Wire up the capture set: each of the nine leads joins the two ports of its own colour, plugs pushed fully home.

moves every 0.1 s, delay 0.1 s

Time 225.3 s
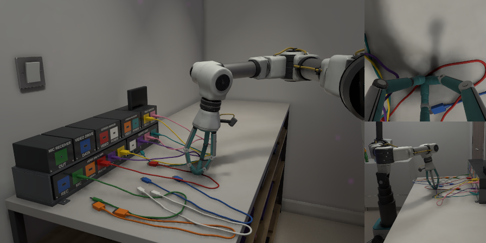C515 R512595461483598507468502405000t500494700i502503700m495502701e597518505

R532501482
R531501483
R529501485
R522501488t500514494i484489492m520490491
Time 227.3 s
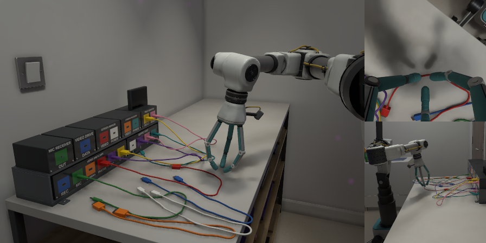C515 R528588453484598507468502405019t500485699i514508699m486508699e607517505

R475478515500503500500t500504499i495497499m505497499e491491500
R462483524500507500500t500514495i483490493m518490493
R451490531500511500500t500502499i497498499m504498499
R446494534501514500500t500496502i504503502m495503502
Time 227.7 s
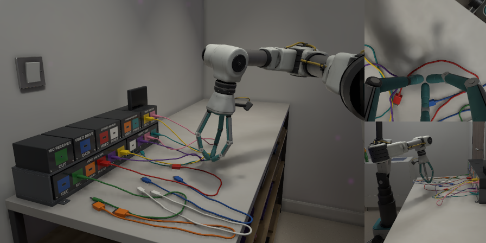C515 R517582461485599508462501407000t500493697i505502696m495503696e600514505

R444496535501516501500
R443497536502518501500i504503502m495503502e463495496
R443498536502518501500
R443498536502519501500
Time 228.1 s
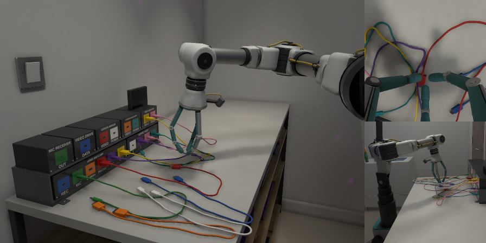C515 R497581473487598511445502417015t500486700i512507699m488507700e587512504

R443499536502518501500
R444500536501517501500
R446502534501514501500
R451504531501511501500e461501486
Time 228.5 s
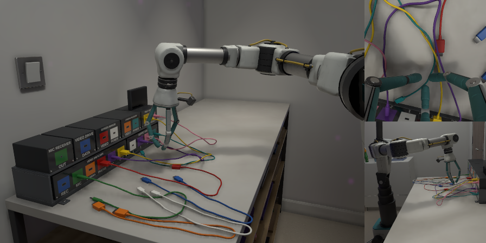C515 R478582486490598514429503430015t500486700i512507699m488507700e571512500

R462509524e469502488
R474512516502503501500
R487510508
hold
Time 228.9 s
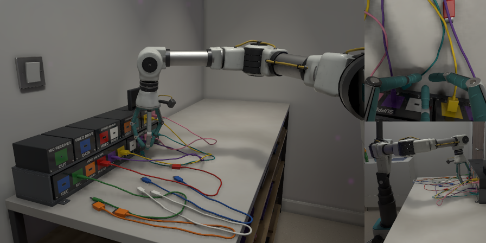C515 R468585493491598516425504434015t500486700i512507699m488507700e563512496

R500501500
hold
hold
hold
